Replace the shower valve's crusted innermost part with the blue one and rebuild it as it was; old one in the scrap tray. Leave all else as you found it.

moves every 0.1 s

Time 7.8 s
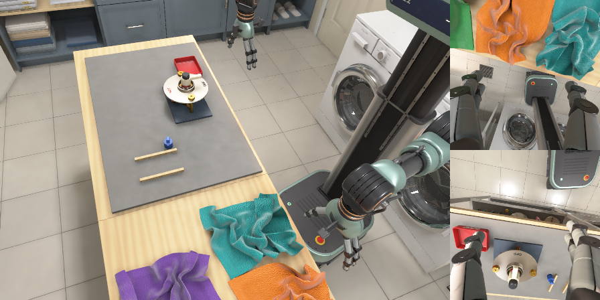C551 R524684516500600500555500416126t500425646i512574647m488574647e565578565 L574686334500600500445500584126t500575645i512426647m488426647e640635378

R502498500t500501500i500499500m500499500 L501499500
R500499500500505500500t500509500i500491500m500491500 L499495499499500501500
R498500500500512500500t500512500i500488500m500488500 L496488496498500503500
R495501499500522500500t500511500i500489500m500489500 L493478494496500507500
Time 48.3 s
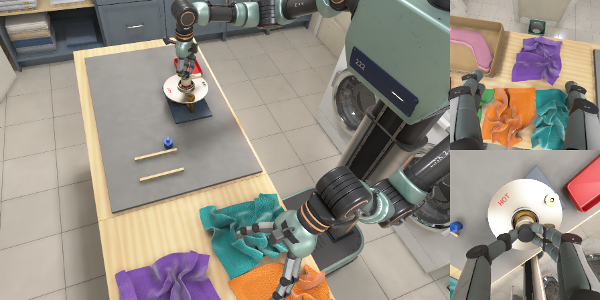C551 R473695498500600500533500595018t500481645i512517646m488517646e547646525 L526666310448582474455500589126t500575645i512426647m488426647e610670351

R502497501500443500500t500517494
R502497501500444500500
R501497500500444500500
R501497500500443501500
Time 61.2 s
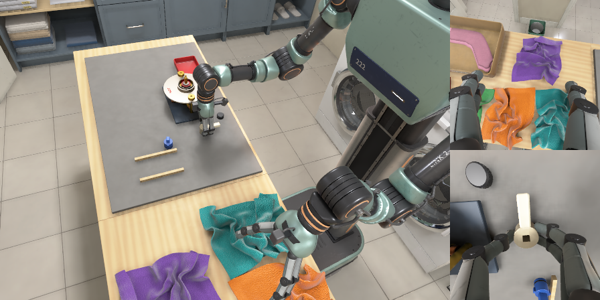C551 R493727459500600500535500406028t500477645i512522646m488523646e565674493 L526665309448581474455500589126t500575645i512426647m488426647e610670351

hold
Rt500517494i500486496m500485496
R501500500t500499500i500499500m500499500
Rt500499500i500501500m500501500
Rt500498500i500503500m500503500
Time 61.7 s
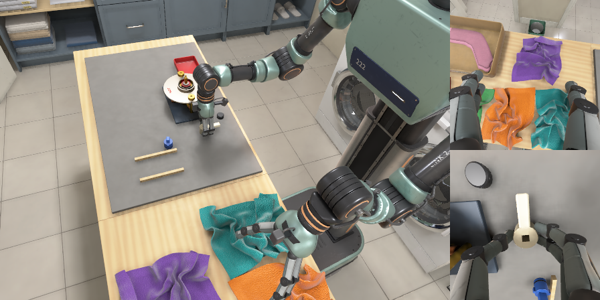C551 R493727459500600500535500406032t500474645i512523647m488524647e565674493 L526666309448581474455500589126t500575645i512426647m488426647e610670351

R501499501t500498500i500504500m500504500
Rt500493500i500509500m500508500
R501497500t500491500m500508500
R501495500t500494500m500505500
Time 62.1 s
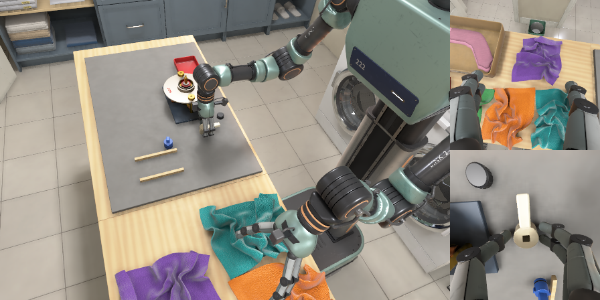C551 R493727459500600500535500406044t500469645i512530647m488531647e565674493 L526666309448582474455500589126t500575645i512426647m488426647e610670351

R501491500
R501488500
R500484500
R500481501500502500500
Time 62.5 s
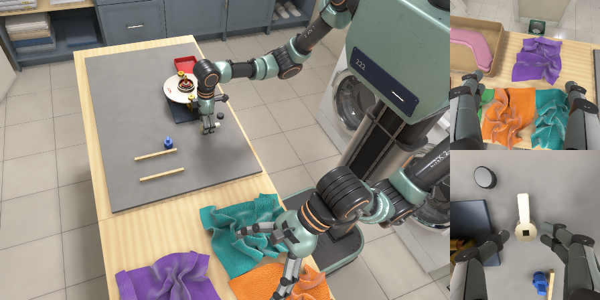C551 R493721459500600500535500406049t500467645i512533647m488533647e564673494 L526665309448581474455500589126t500575645i512426647m488426647e610670351

R500479502500509500500
R499479504500518500500
R497479506500531500500
R496480509500541500500
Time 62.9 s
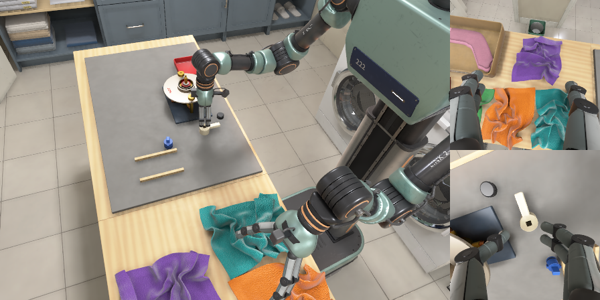C551 R492714460500600500510500401049t500467645i512533647m488533647e561671497 L526665309448581474455500589126t500575645i512426647m488426647e610670351

R494481511500548500500
R493481513500551500500
R491482515500552500500
R491483516500553500500
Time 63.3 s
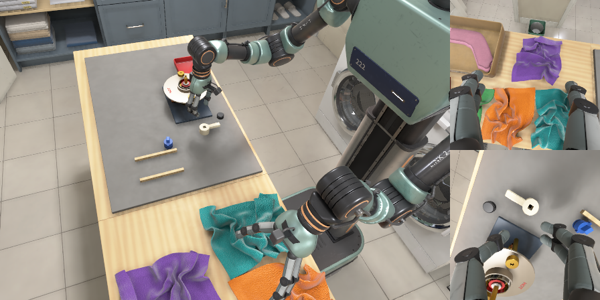C551 R488706466500600500436500424049t500467645i512533647m488533647e556667503 L526666309448581474455500589126t500575645i512426647m488426647e610670351

R491485517500552500500
R491487517500552500500
R490489517500553500500
R491491516499552500500
